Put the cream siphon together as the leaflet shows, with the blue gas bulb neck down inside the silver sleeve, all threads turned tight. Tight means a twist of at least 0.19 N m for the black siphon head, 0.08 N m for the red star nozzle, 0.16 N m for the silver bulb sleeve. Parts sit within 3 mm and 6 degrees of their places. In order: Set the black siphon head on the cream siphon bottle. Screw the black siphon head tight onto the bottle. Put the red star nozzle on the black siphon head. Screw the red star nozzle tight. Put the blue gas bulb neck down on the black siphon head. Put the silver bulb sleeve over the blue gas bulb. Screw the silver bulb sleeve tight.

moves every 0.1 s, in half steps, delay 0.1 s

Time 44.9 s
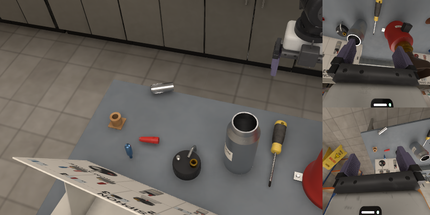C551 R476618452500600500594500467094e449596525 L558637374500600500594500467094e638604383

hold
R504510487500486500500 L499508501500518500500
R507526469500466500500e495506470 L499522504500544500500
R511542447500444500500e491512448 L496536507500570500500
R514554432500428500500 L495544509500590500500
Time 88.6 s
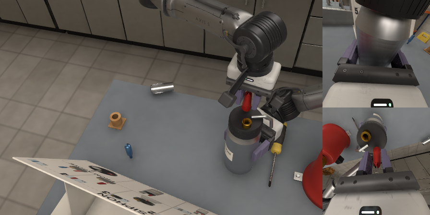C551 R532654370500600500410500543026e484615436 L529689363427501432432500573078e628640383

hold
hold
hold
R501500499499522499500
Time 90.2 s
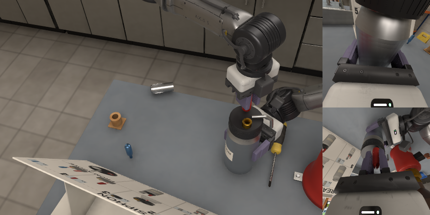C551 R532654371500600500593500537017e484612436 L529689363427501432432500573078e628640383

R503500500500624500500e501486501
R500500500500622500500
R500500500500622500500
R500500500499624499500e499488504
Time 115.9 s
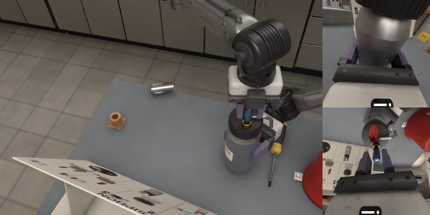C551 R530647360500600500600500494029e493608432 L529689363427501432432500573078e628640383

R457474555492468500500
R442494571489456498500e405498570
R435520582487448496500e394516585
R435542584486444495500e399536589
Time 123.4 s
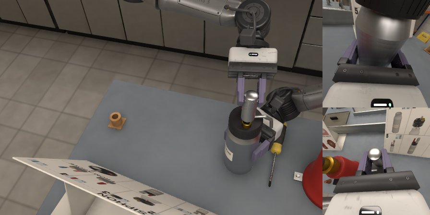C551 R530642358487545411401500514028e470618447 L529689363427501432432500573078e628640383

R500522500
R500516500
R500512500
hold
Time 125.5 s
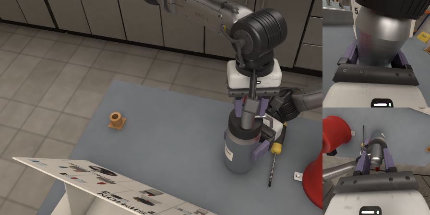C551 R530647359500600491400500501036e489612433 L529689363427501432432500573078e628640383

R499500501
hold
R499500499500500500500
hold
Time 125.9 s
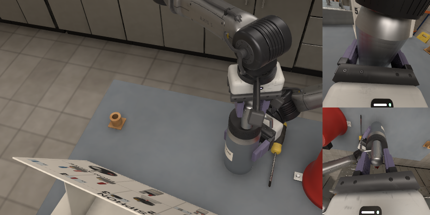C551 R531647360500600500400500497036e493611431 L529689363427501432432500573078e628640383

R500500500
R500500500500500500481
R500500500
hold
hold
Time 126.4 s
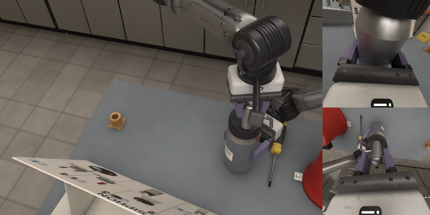C551 R531647359500600501400500497036e493611431 L529689363427501432432500573078e628640383

hold
hold
hold
hold
R500500500500526500500
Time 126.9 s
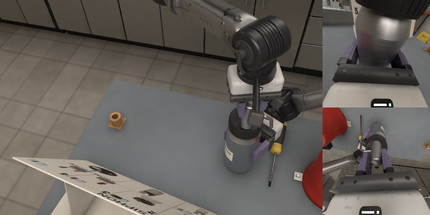C551 R530647359500600500400500497028e493611431 L529689363427501432432500573078e628640383

R500500500500570500500
R500500500500602500500e500494500
R500502500500614500500
R500502500501616501500e501490501
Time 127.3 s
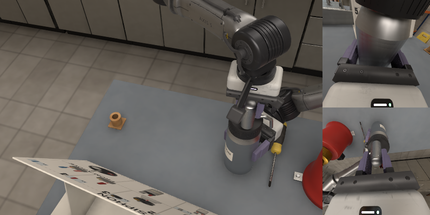C551 R530647359501600500408501539028e493611431 L529689363427501432432500573078e628640383

R500500500501616501500
R500502500500616500500
R500502500500616500500e500490503
R500502500501616501500
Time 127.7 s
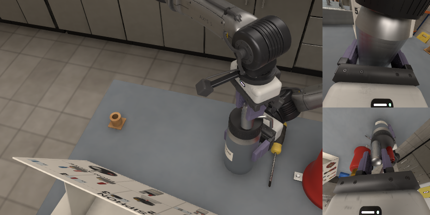C551 R530647359501600500469500595028e493610432 L529689363427501432432500573078e628640383

R500502500501616501500
R501502501500616500500
R499502501500616500500e500490503
R500502500501616499500
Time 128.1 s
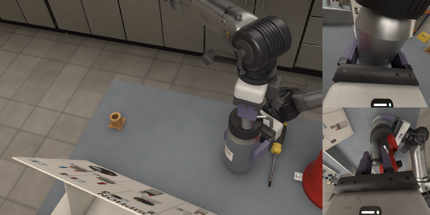C551 R530647359500600499551500586028e493608432 L529689363427501432432500573078e628640383

R500502500501616499500
R501502501500616500500e501488501
R501502501500616500500
R500502500500614500500
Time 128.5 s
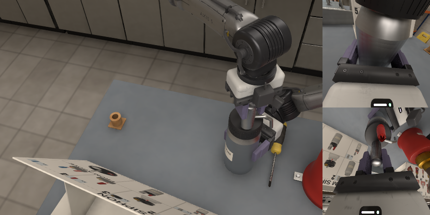C551 R530647359500600500598500519028e493606432 L529689363427501432432500573078e628640383

R500502500500616500500e503490503
R500502500499616499500
R500502500499616499500e503486503
R500502500500616500500
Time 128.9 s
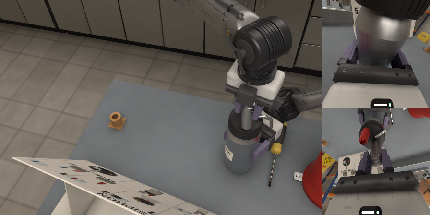C551 R530647359499600500579500439028e494603432 L529689363427501432432500573078e628640383

R500502500500616500500
R501502501500616500500e503486503
R500502500500614500500
R501502501499616501500
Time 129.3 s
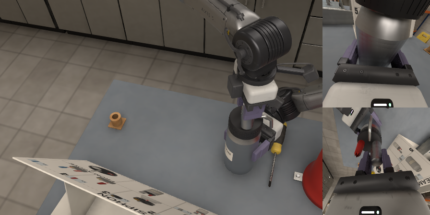C551 R530647359500600500507500400028e495601433 L529689363427501432432500573078e628640383

R500502500499616501500e506484503
R500502500500590500500
R500500500500546500500
hold
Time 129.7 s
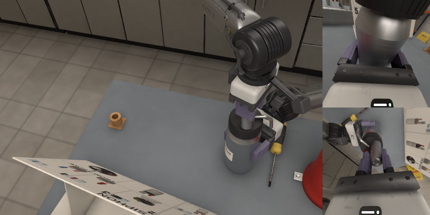C551 R530647359500600501435501424028e496598433 L529689363427501432432500573078e628640383

hold
R500500500500498500510
R500500500500498500508
hold
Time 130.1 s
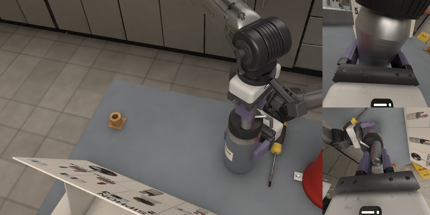C551 R530647359500600501430500428028e496598433 L529689363427501432432500573078e628640383

hold
R500500500500492500500
R500500500500452500500
R500500500500406500500
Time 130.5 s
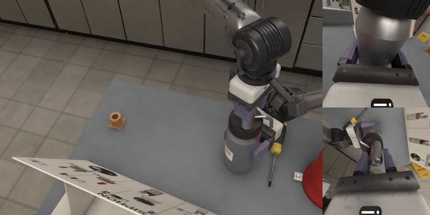C551 R530647359500600501432500426036e496598433 L529689363427501432432500573078e628640383

R500500500500384500500e496512499
R500502500500380500500
R500500500500378500500e496510499
R500500500500378500500
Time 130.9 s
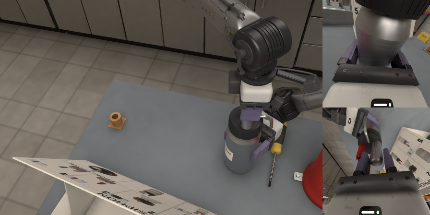C551 R530647359500600500502500400036e495601433 L529689363427501432432500573078e628640383

R501498499499378499500
R500502500500380500500e496512499
R500500500500380500500
R500500500500378500500
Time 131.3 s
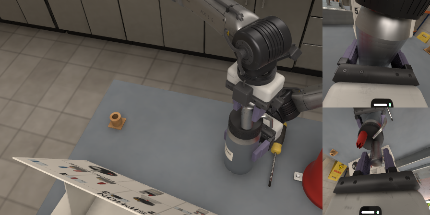C551 R531647359500600500579500438036e494604432 L529689363427501432432500573078e628640383

R499502499500378500500e499510499
R500500500500378500500
R500498500500380500500
R500500500500380500500e499508499
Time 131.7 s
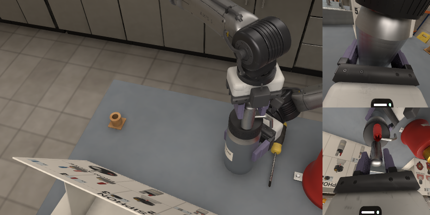C551 R531647359500600500597500523036e493606432 L529689363427501432432500573078e628640383

R500502500500378500500
R500500500500378500500
R500500500500380500500e500504500
R500500500500380500500
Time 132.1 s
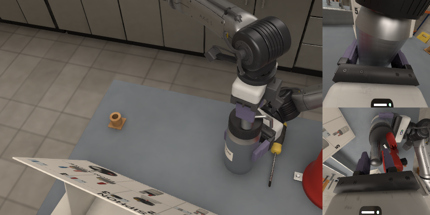C551 R531647359501600500544500590036e493608432 L529689363427501432432500573078e628640383

R500500500500378500500
R500500500500378500500
R500500500500378500500e500504500
R500500500500386500481
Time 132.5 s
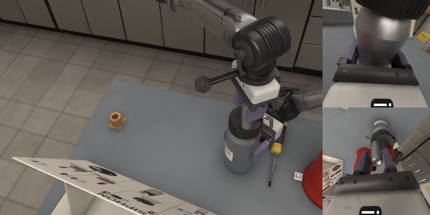C551 R530647359500600501458500591036e493610431 L529689363427501432432500573078e628640383

R500500500500428500500
R500500500500474500500
R500500500
hold
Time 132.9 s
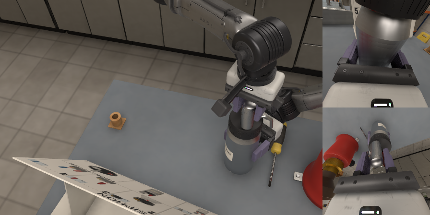C551 R530647359500600501417500556036e493611431 L529689363427501432432500573078e628640383

hold
R500500500500508500500
R500500500500548500500
R500500500500594500500e500494500
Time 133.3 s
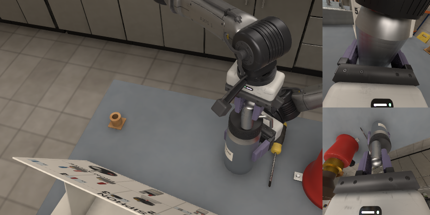C551 R530647359500600501419500558028e493611431 L529689363427501432432500573078e628640383

R500500500500618500500
R500500500500622500500e500488503
R500500500500622500500
R500500500500622500500
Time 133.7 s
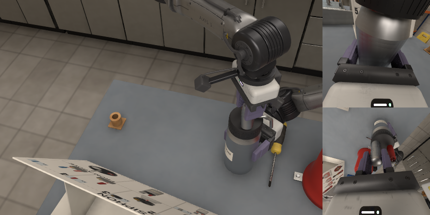C551 R530647359501600500482500598028e493609432 L529689363427501432432500573078e628640383

R500500500500624500500e500488503
R500500500500622500500
R500500500500622500500
R500500500500622500500e501490501
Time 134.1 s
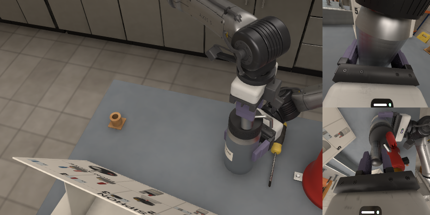C551 R530647359501600500566500575028e493607432 L529689363427501432432500573078e628640383

R500500500500622500500
R500500500500622500500
R500500500500624500500e503484503
R500500500500624500500
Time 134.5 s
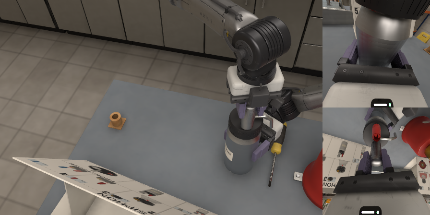C551 R530647359500600499600500496028e493606432 L529689363427501432432500573078e628640383

R500500500500622500500
R500500500500622500500e504488501
R500500500500622500500
R500500500500622500500
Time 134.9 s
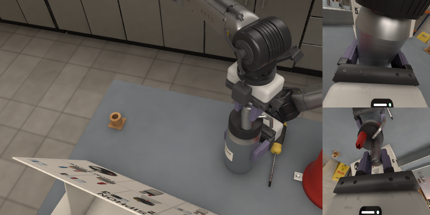C551 R530647359500600499559500419028e494603433 L529689363427501432432500573078e628640383

R500500500500622500500e506484503
R500500500500624500500
R501500501500624500500
R501500501500614500500e506484503
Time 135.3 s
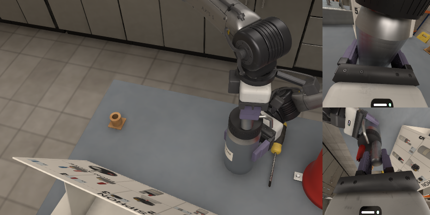C551 R530647359500600500474500404028e495600433 L529689363427501432432500573078e628640383

R500500500500572500500
R500500500500528500500
hold
hold
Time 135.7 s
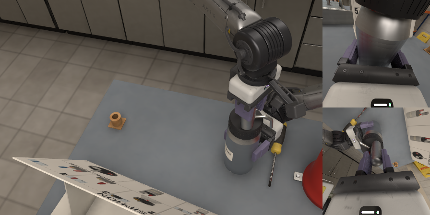C551 R530647359499600500427500431028e496598433 L529689363427501432432500573078e628640383

R500500500500500500510
R500500500500500500508
hold
hold
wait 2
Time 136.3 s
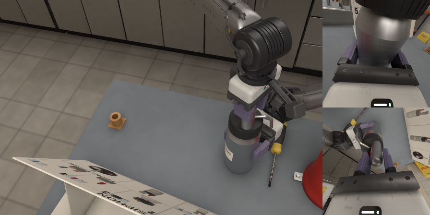C551 R530647359500600500427500432036e496598433 L529689363427501432432500573078e628640383

R500500500500492500500
R500500500500450500500
R500500500500404500500
R500500500500382500500e496512499
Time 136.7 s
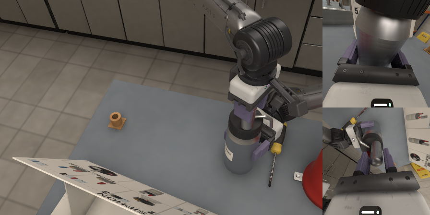C551 R531647359500600500438500422036e496599433 L529689363427501432432500573078e628640383

R500500500500378500500
R500500500500378500500
R500502500500378500500e496514496
R500500500500378500500
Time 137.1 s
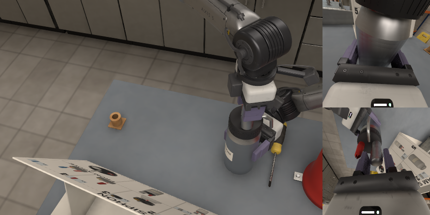C551 R530647359500600500520500402036e494602433 L529689363427501432432500573078e628640383

R500500500500378500500e497510497
R499500499500378500500
R500500500500378500500
R500502500500378500500e499508499
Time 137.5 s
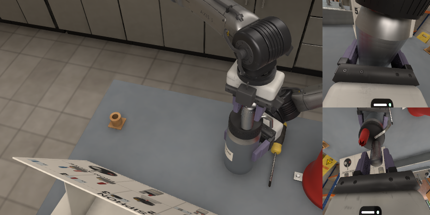C551 R531647359500600499589500455036e493604432 L529689363427501432432500573078e628640383

R500500500500376500500
R500498500500376500500
R500500500500378500500e500510497
R500500500499378501500
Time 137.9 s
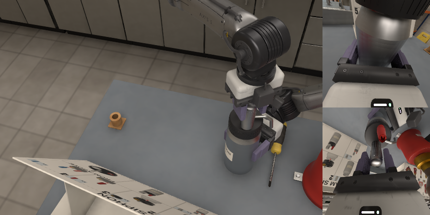C551 R530647359501600500591500542036e493607432 L529689363427501432432500573078e628640383

R500500500499378501500
R500502500500378500500e500504500
R500500500500378500500
R500498500500378500500
